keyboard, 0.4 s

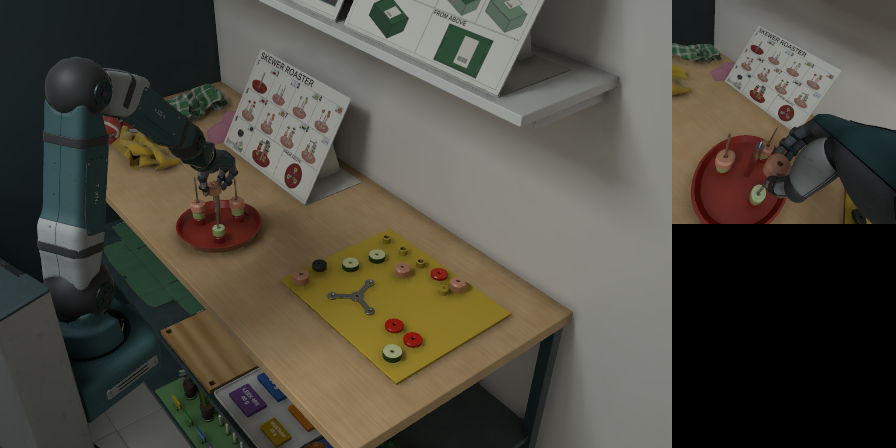R -282 917 1465, -22 96 20, 68 0 74, 29, tips 15 24 124, 24 68 125, 7 68 125. Base. Camera 1081, 0 57 82, 100 0 0

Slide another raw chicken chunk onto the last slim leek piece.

> d1 f47 x14
